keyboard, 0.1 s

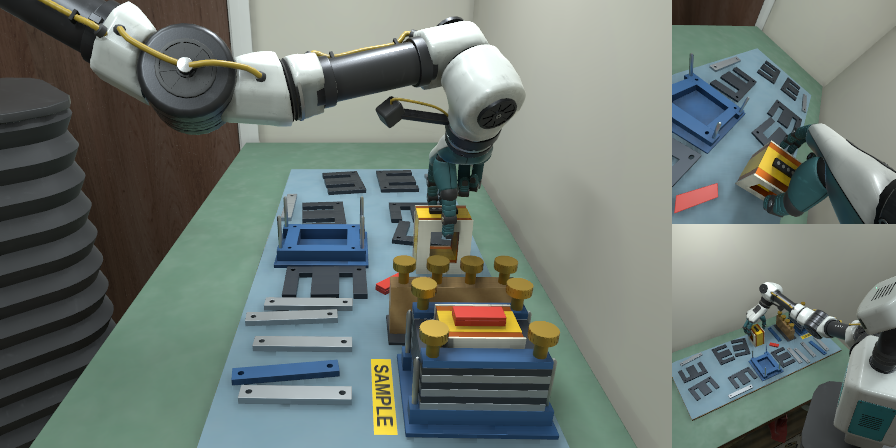R 149 308 703, 0 100 0, 3 0 100, 70, tips 15 4 125, 24 89 126, 6 90 125, -10 41 66, -21 39 60. Base. Camera 398, -1 41 91, 100 1 0

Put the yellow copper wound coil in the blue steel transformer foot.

> x20 thumb 0 3 0 index 0 -3 0 middle 0 -3 0
